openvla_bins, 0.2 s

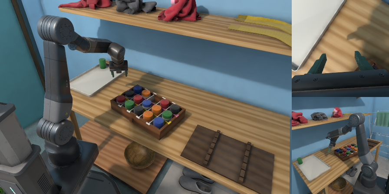R -171 -145 1258, -5 48 88, 99 -6 9, 74. Base. Camera 768, 1 -80 -60

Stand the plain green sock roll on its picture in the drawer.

110 108 155 128 128 128 171 128 128 128
